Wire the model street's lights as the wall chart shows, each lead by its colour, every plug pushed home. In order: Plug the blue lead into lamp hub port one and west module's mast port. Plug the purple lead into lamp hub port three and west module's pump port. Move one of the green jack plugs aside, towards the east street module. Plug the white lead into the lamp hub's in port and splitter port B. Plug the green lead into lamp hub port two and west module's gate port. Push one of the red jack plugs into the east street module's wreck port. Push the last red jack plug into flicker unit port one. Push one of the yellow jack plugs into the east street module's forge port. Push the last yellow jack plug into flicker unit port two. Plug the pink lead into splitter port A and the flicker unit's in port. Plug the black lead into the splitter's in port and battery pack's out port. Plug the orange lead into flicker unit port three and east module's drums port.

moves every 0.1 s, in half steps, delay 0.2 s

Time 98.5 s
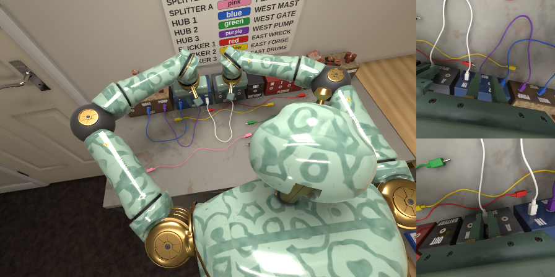C559 R506668392499599517401501487011e571611349 L471654377497598517401499487023e422595315

R497498511
hold
hold
hold
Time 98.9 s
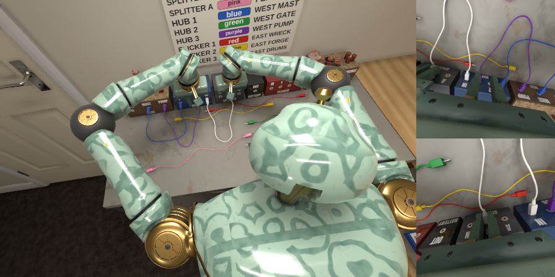C559 R506668392499599516401501487011e571611349 L471654376497598517401499487023e422595315

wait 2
R497498508
R497498506
R497498503
R499498501
R497496500
hold
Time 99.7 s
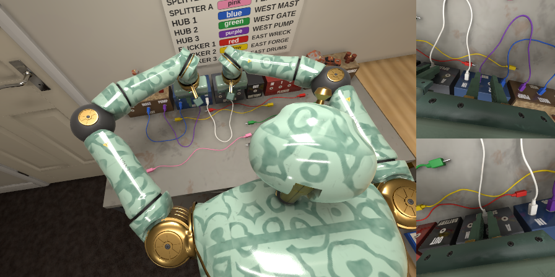C559 R506668392499599517401501487011e571611349 L471654377497599517401499487023e422595315

hold
R499498499
hold
R499498499500500500500
hold
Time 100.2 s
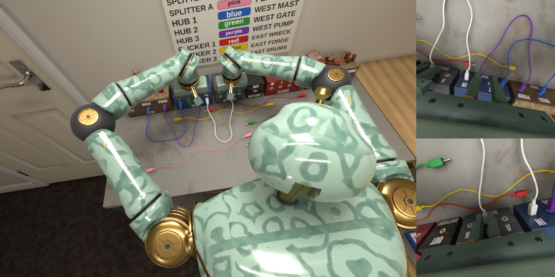C559 R506668392499598518401501487011e572611349 L471654377497599517401499487023e422595315

hold
hold
R499496499501500501515
R499496499501500501513
hold
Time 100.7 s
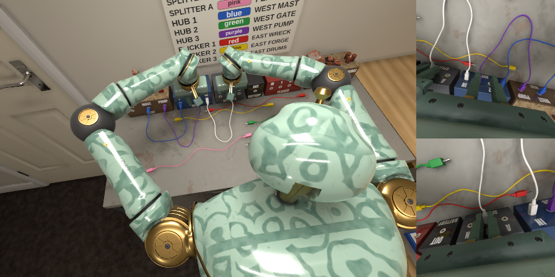C559 R506668392499598517401501487011e572611349 L471654377497599517401499487023e422595315

hold
R500496497
R501488496
R501478493
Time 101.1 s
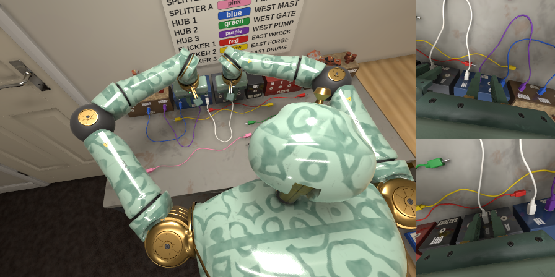C559 R506667392498598518401501487024e572610349 L471654377497599517401499487023e422595315

R502470487
R502466482
R503466477
R504470473
